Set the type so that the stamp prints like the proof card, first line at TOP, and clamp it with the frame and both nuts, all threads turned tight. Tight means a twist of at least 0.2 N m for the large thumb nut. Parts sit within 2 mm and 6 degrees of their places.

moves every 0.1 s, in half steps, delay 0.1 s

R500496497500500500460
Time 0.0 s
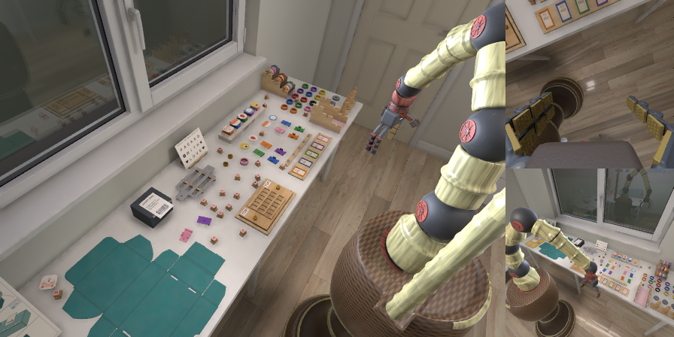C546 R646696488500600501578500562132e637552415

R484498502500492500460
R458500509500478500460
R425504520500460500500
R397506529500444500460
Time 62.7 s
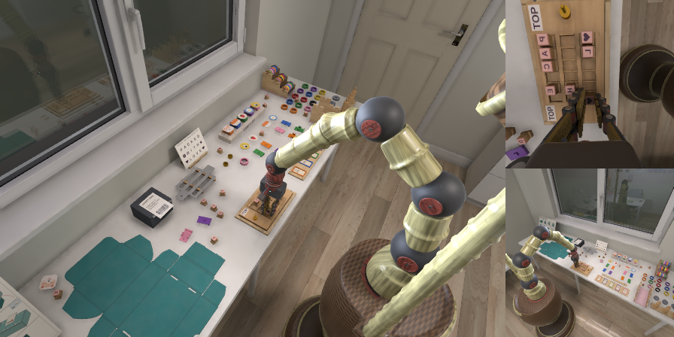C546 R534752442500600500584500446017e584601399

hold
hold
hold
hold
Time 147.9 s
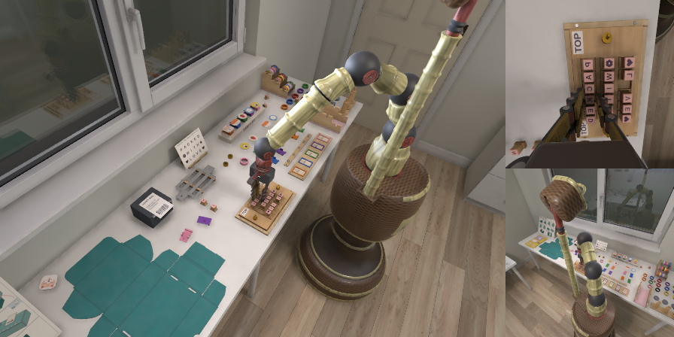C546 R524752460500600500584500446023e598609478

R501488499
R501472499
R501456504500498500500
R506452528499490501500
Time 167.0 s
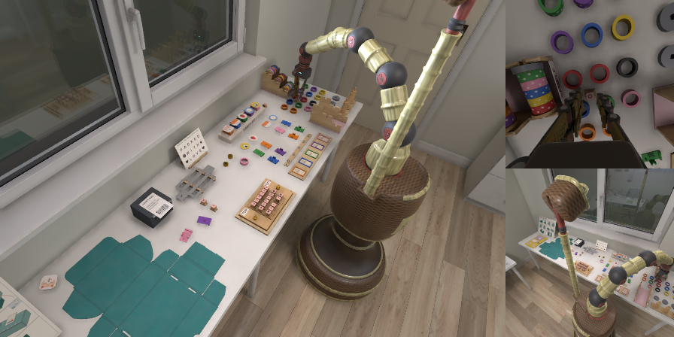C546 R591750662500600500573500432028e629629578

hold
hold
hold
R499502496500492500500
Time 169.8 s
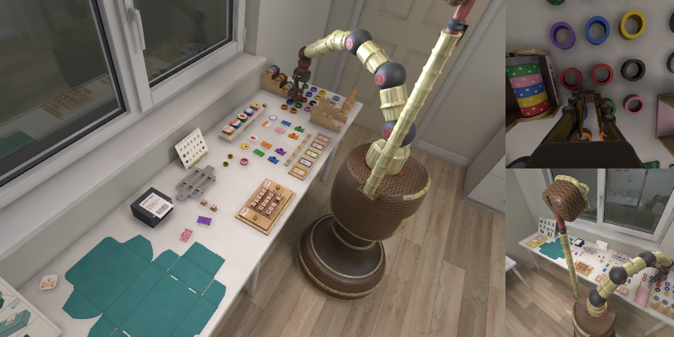C546 R591755661500600500578500438018e628632579

R492426462
R483430422
R474448392
R470470373499498499500
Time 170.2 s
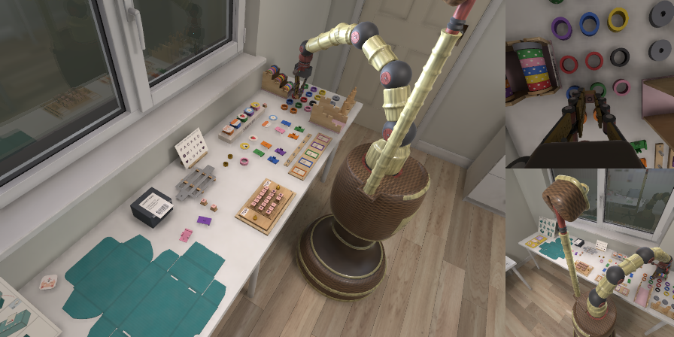C546 R588741648500600501578501438018e629618567

R469490365
R469496365
R472496365499498501500
R472496365
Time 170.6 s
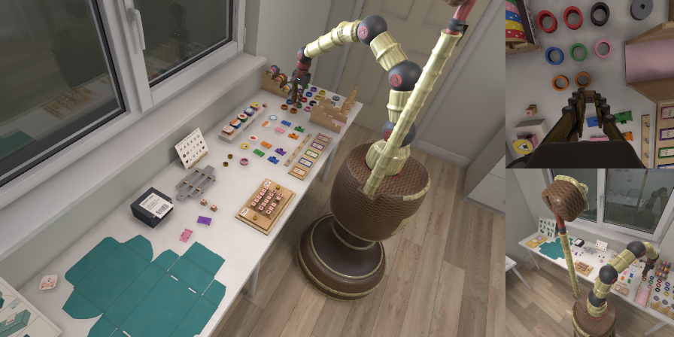C546 R582740624500600501579500439018e628609555

R472496365497498500500
R471496366497498500500
R471496366
R471496366497498500500
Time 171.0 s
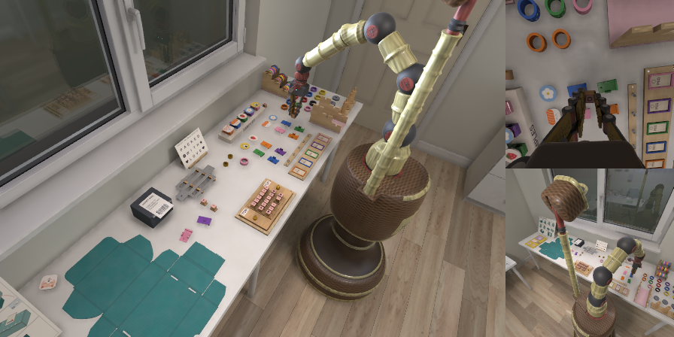C546 R575740593500600501580501440018e628600536

R471496366497498500500
R469496368
R471496366499498501500
R472496365
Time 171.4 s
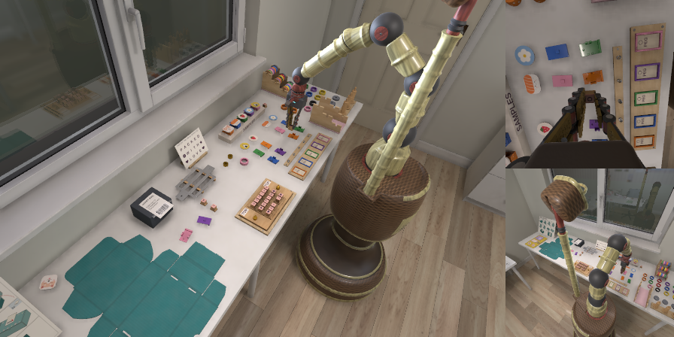C546 R569740569500600501580500441018e628597526

R471494366497498500500
R471496366497498500500
R469496368
R471496366497498500500
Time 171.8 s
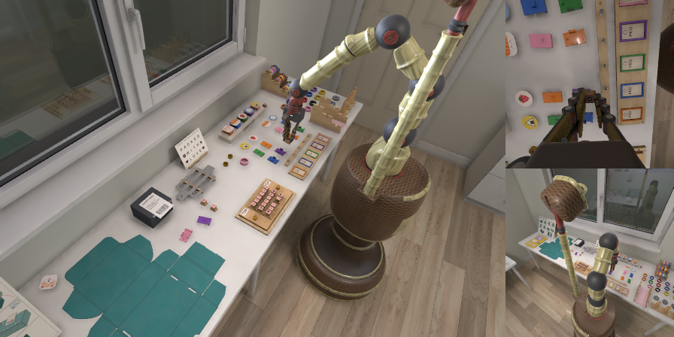C546 R562740538501600501581500442018e627593511

R469494368
R471496366497498500500
R469496365497498503500
R469496365497498503500
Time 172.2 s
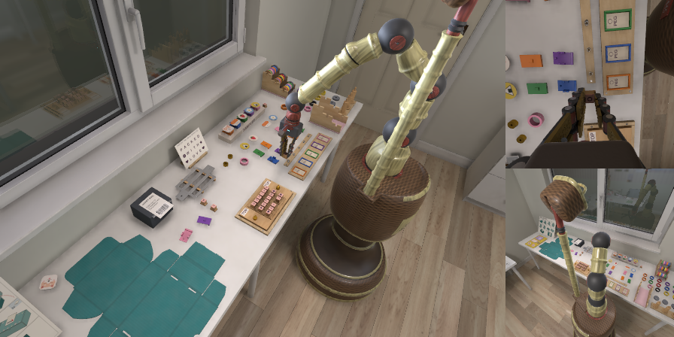C546 R556739511500600502582501443018e626593500

R469496365497498500500
R468498366497498500500
R468496366
R469496365496498501500
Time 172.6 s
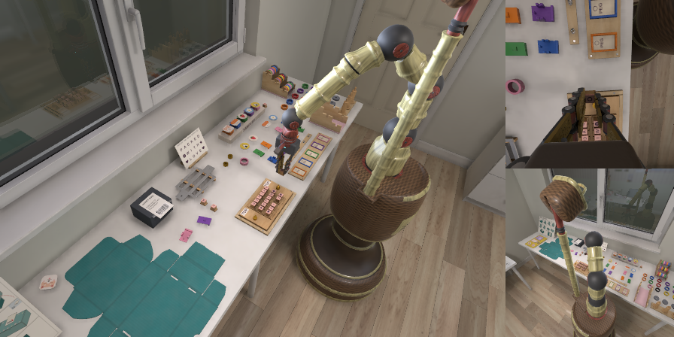C546 R549739483500600502583500444018e621595490

R469498365
R471506372497498500500
R478518401
R485524435
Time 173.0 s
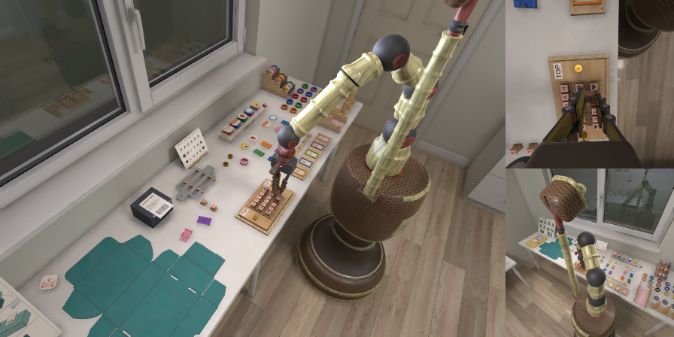C546 R544741458501600501584500445018e615599479

R492516470
hold
R501498499
R501498499
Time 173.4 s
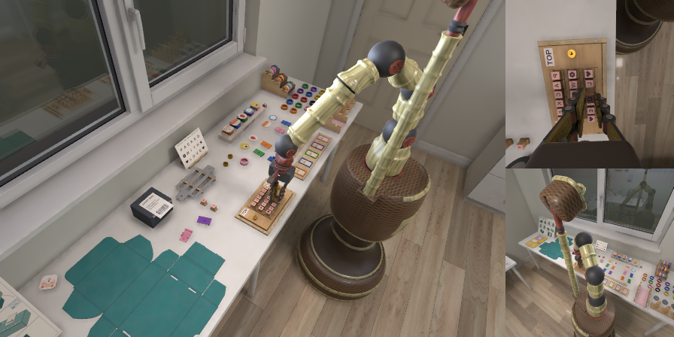C546 R542743454500600500584500445018e613600478

R501500499
R500510500
R501520501501498501500
R503526500
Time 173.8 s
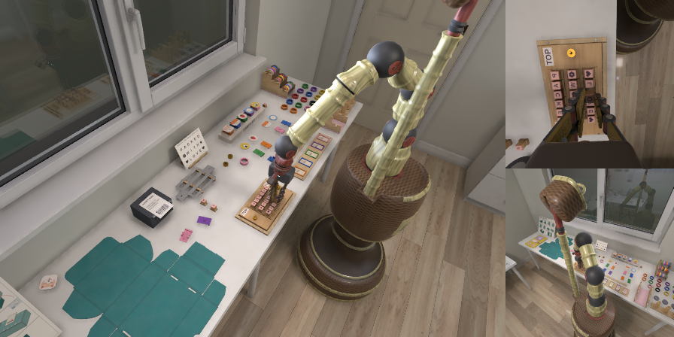C546 R542746454500600500584500446018e611602477

R501522499
R503520500
R503516500
R503510500
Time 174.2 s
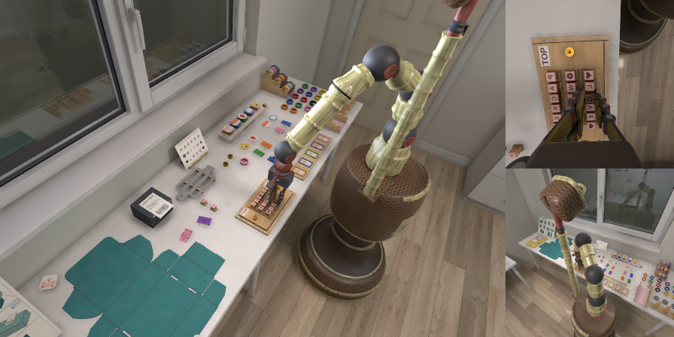C546 R542750454500600500584500446018e609603476

hold
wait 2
R503498500
R503490500
R503488500
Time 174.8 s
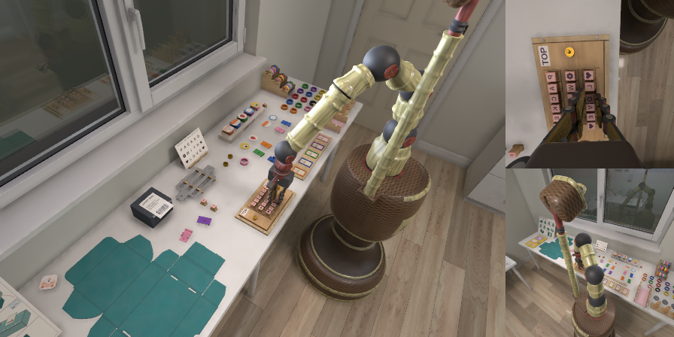C546 R542750454500600501584500446018e610603476

R503488500
hold
hold
hold
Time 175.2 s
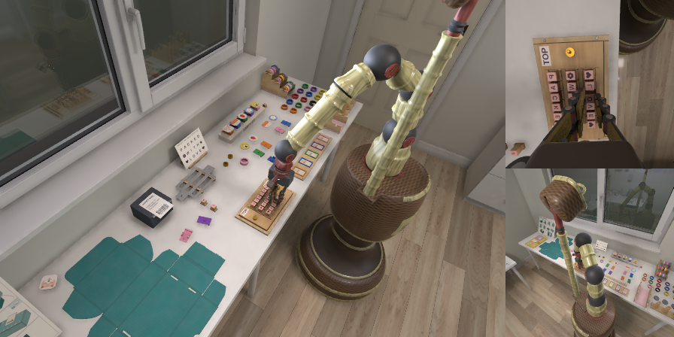C546 R542749454500600500584500446018e610603476

hold
R504496501
hold
R503498503
hold
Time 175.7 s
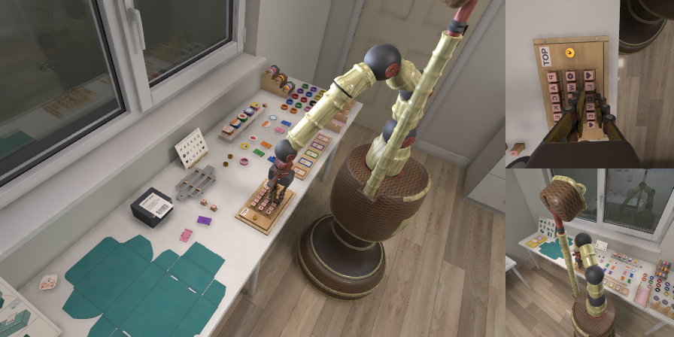C546 R542749454500600500584500446018e610603476

hold
hold
R501498499
R501502499
R501510499
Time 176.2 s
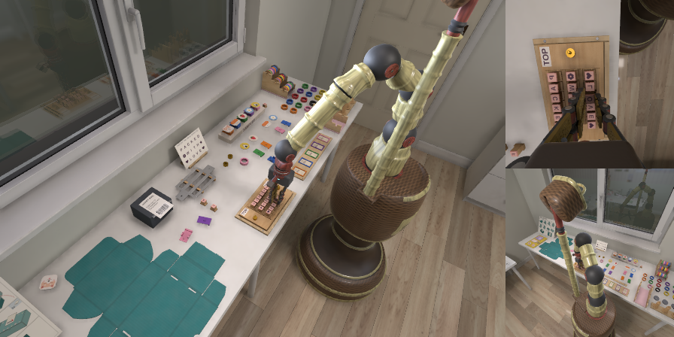C546 R542749454500600500584500446018e610603476

R503514500
R503510500
hold
R501502499
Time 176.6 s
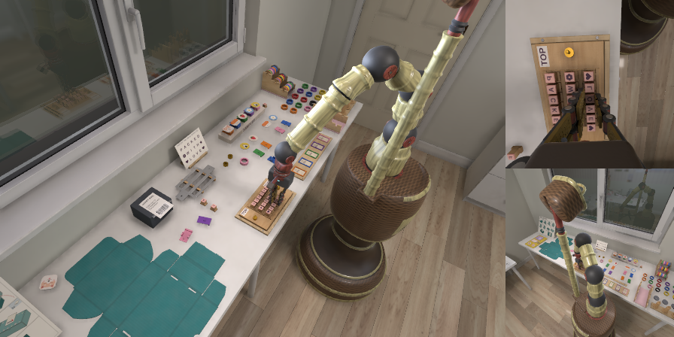C546 R542751454500600500584500446018e609604476

hold
R501498499499500501510
R503498500500500500505
R503498500500500500500
hold
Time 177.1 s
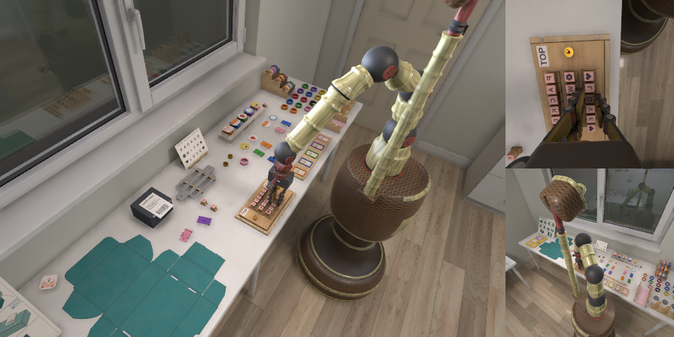C546 R542752454500600501584500446020e609604476

hold
R503494500
R503488500
R501472499
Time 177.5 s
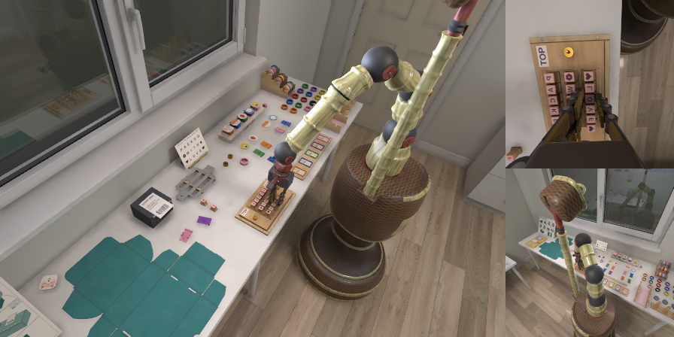C546 R542751454500600500584500446023e609604476

R496456501
R473454510
R445462519500500500540
R409478531500500500540
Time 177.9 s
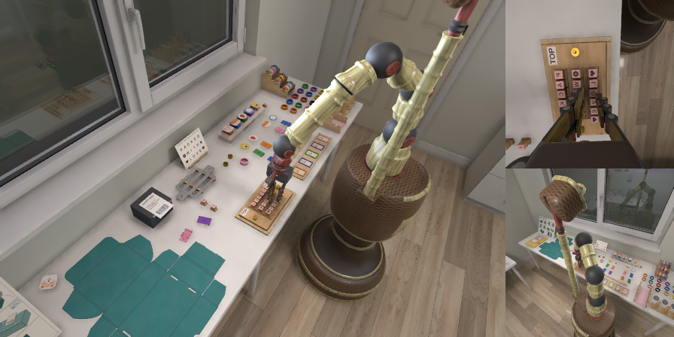C546 R537743456500600500584500446023e610602478

R386492540500500500540
R376500545500498500540
R375498543500498500540
R375496543500500503540
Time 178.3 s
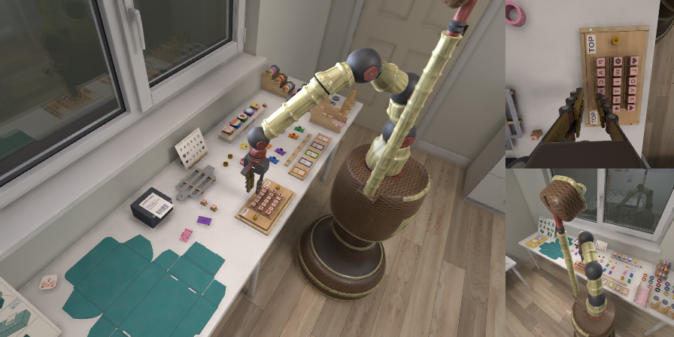C546 R515743464501600500585499447027e598608480

R375498543500500503540
R376498545500500503540
R373500545500498503540
R375502543501498504540
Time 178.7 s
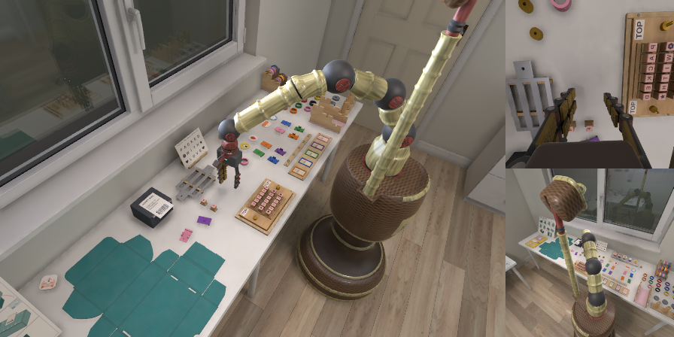C546 R485743474501600499585499447065e578625485

R382506542501500504540
R396514536500500503540
R411524531500500503540
R424532527500500503534
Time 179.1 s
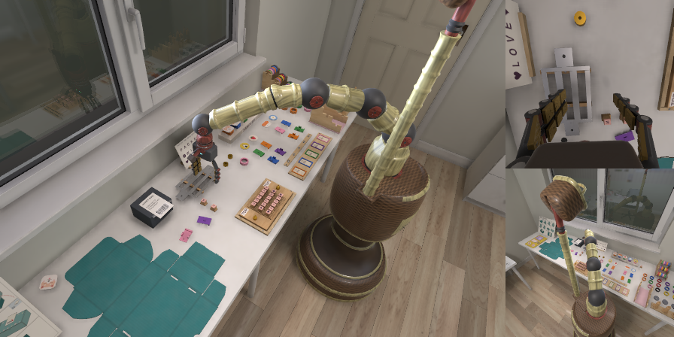C546 R463746482501600500585499447101e564646489

R447538518
R469540512
R489528503
hold
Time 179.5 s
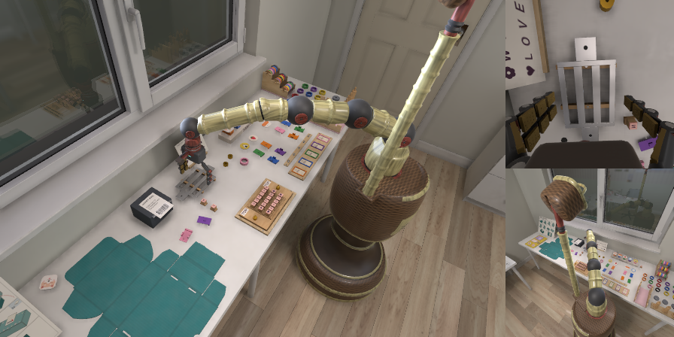C546 R455754485501600500585499447126e558660490

hold
hold
hold
hold
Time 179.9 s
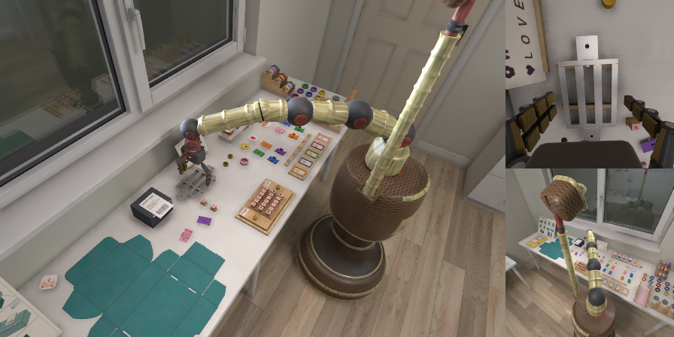C546 R454754485500600500585500447126e558662490

R506496500
hold
hold
hold
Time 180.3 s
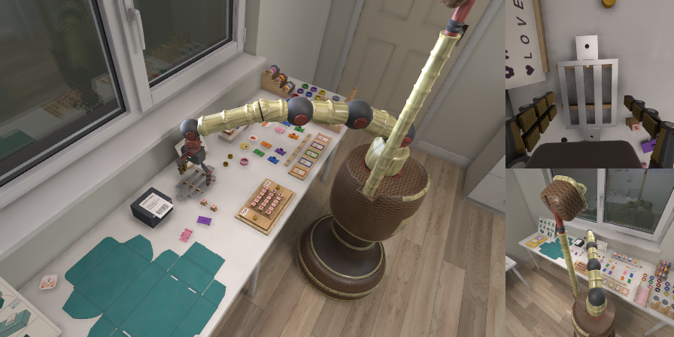C546 R454754485500600500585500447126e558662490

R504506499
R503516497
R503520497
R504516499500498500480
R506508500
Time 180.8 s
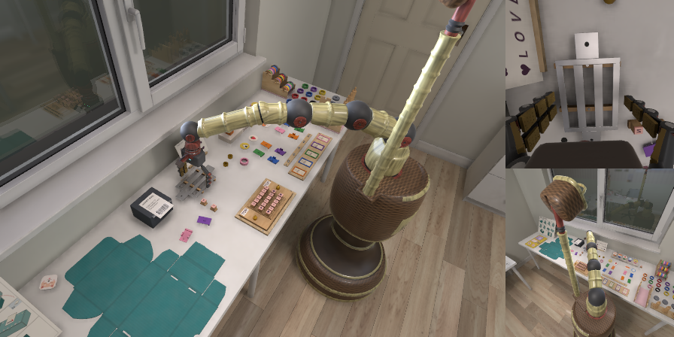C546 R454758485500600500585500447126e557664490

R506504500
hold
hold
hold
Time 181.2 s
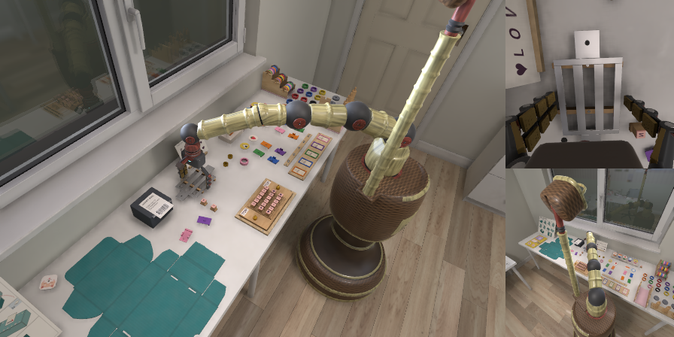C546 R454760485500600500585500448123e557665490

R506496500
hold
hold
R506474500
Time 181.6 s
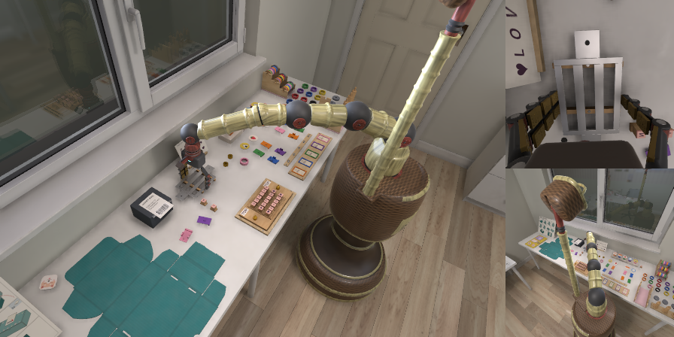C546 R454759485500600500585500448116e557665490

R510452498
R532436490
R563440481
R589452472501502501500
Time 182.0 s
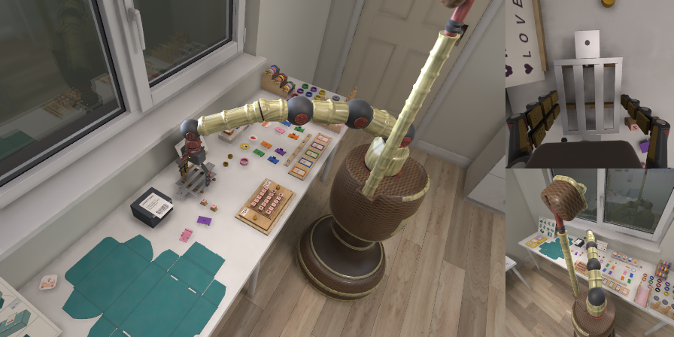C546 R456753484500600500585500448115e559657489

R603470466
R615488461
R621494458
R628492457
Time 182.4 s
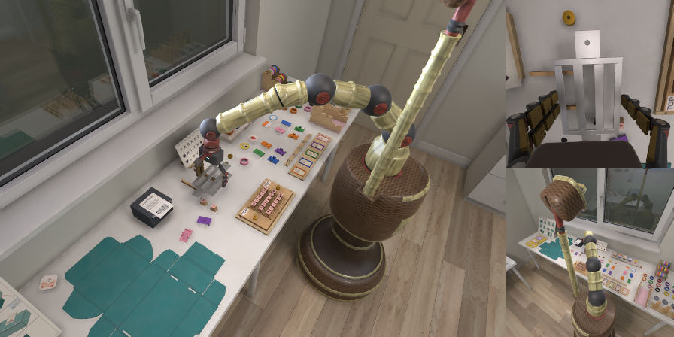C546 R476747477499600500585501447115e572633486

R631490457
R631490457500502497500
R631492457
R629494455
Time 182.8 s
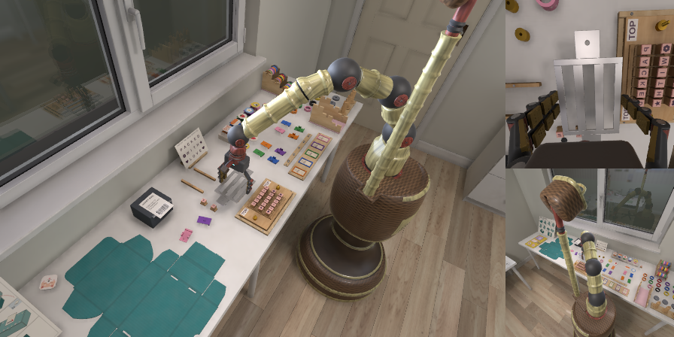C546 R502747468498600500584502446115e588617482

R629498455
R617504460
R586516472
R549520484
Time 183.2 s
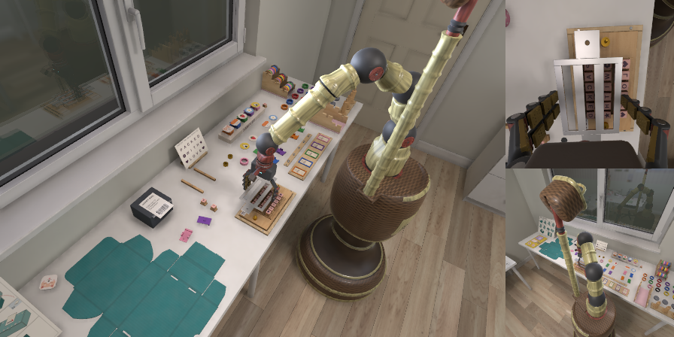C546 R528747459499600501584501446115e603606478

R521514493
hold
hold
hold
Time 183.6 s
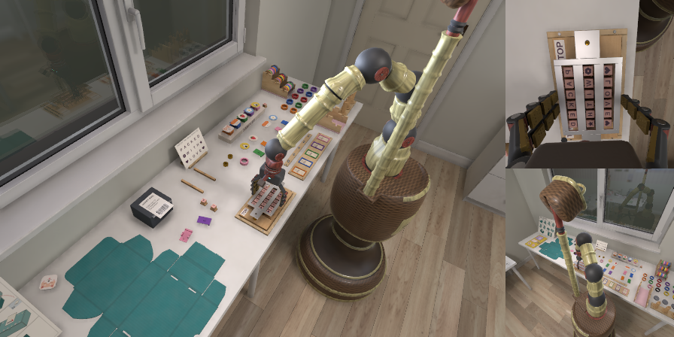C546 R534751457500600500584500446115e605606477

hold
hold
R500496500
hold
hold
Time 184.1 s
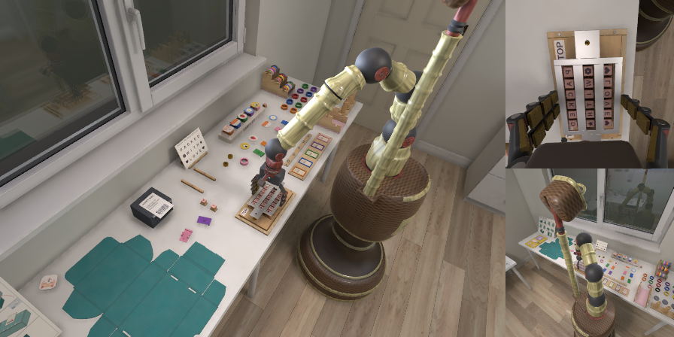C546 R534750457500600500584500446115e604606477

hold
R501500499
R500504497
R501508499
R503510500
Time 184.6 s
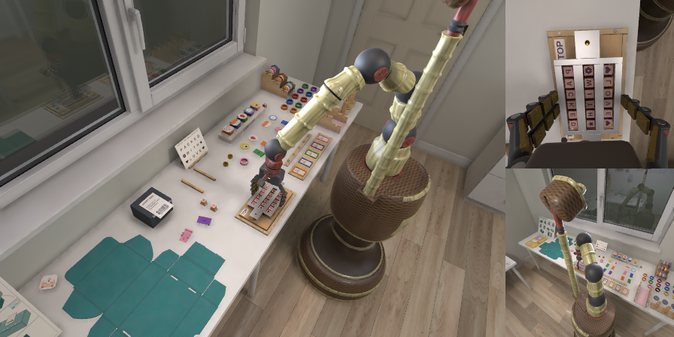C546 R533751457500600500584500446115e604607477

R503512500
R503512500
R503510500
R503508500
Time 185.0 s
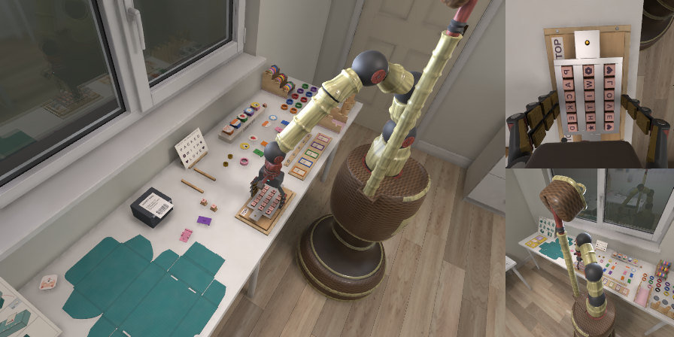C546 R533755457500600500584500446115e602609476

hold
hold
R503496500
hold
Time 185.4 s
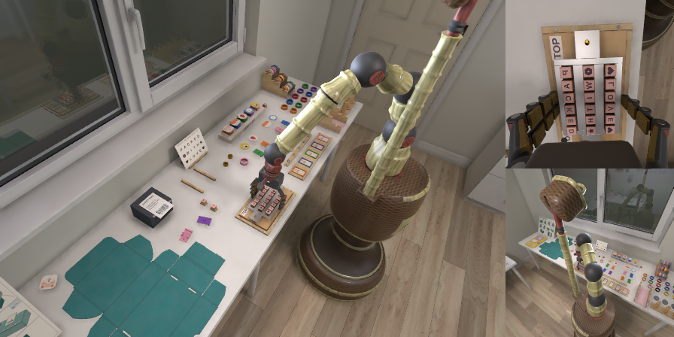C546 R533756457500600500584500446115e602609476

R503498500500500500510
R503496500500500500509
hold
hold
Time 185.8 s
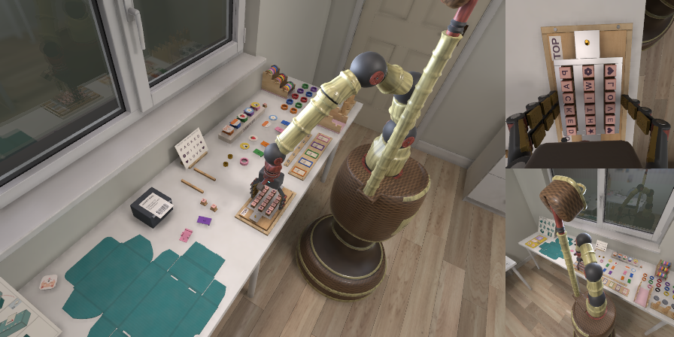C546 R534756457500600500584500446117e601609476

hold
hold
hold
R500494500
R500490500
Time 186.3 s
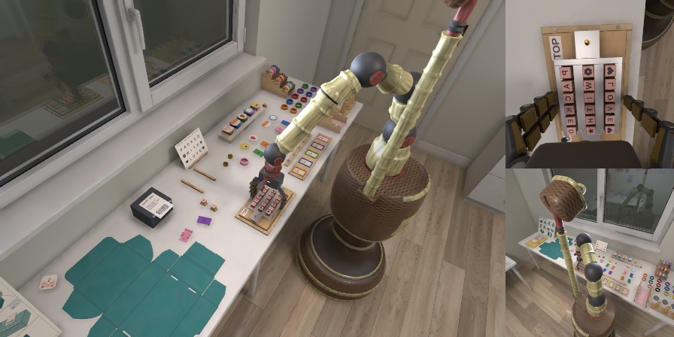C546 R534756457500600500584500446125e602609476

R503472500
R501454501500498500500
R490444516500482500500
R475450534500462500460
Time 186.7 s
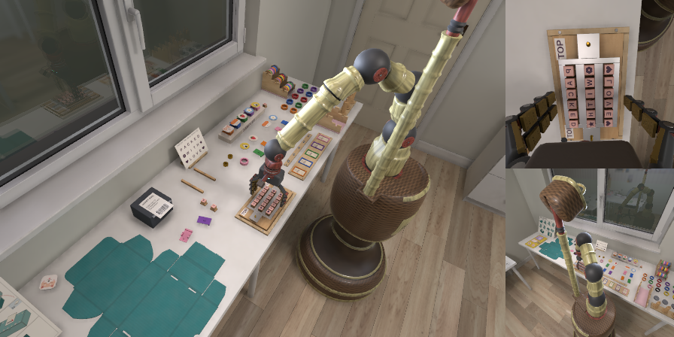C546 R533749458500600500587500450125e605606478

R460466553500442500460
R450484563500430500460
R446494570500422500500
R445494572500420500500
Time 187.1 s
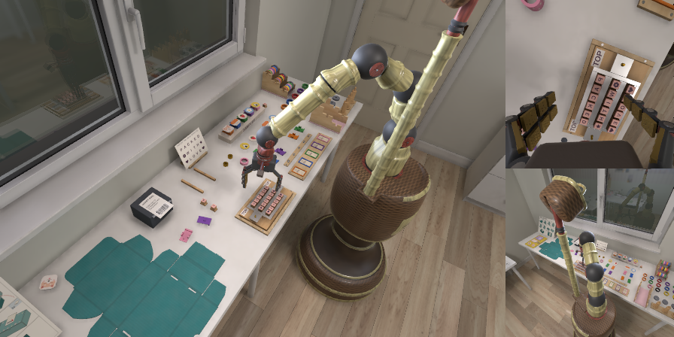C546 R523745470500600499600500495120e601606484

R447494572500420500460
R447494572501420501460
R446492573501420501460
R446494573500420503460
